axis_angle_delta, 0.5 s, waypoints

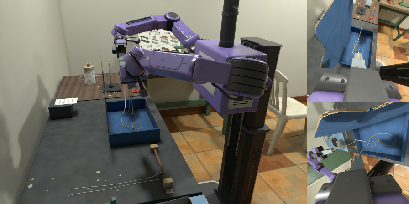R 483 -218 287, 3 73 -68, -3 -68 -74, 0. L 474 62 286, 6 -74 -67, -100 -9 1, 0. Base. Camera 560 968 626, -18 -89 -42, -98 19 0

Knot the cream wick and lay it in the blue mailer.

right position: 0.4 -1.6 -7.4; rotation: -0.95 0.09 -0.30 9.6; gripper: 0.0
left position: 0.5 -8.3 -7.3; rotation: 0.95 0.06 0.30 10.2; gripper: 0.0
base: 0.0 0.0 0.0
